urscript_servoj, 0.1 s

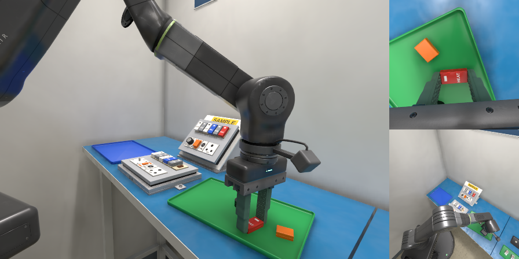R joints 60 54 68 0 58 63, 299 -555 20, 0 0 -100, -84 55 0, 41. Torso joints 453. Camera -59 -587 248, 90 40 -17, 41 -91 4
servoj([1.0558, 0.9430, 1.1803, -0.0001, 1.0173, 1.0953])
rq_move(159)
set_torso([0.453])

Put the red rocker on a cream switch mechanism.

servoj([1.0515, 0.8986, 1.1710, -0.0002, 1.0707, 1.0996])
rq_move(182)
